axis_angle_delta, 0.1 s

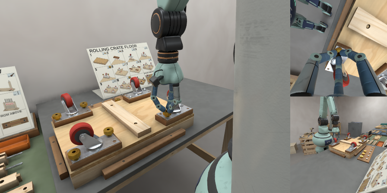R 266 -41 112, 0 0 -100, 100 -9 0, 9, tips 0 -13 147, 12 5 146, -10 6 146. Base. Camera -81 286 352, 76 -53 -39, -59 -81 -5

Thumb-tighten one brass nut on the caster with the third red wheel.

position: 0.0 0.0 -0.5; rotation: 0.00 0.02 -1.00 30.0; gripper: 1.1; thumb: 0.0 0.0 0.0; index: -0.1 0.4 0.1; middle: -0.2 -0.1 0.1
base: 0.0 0.0 0.0
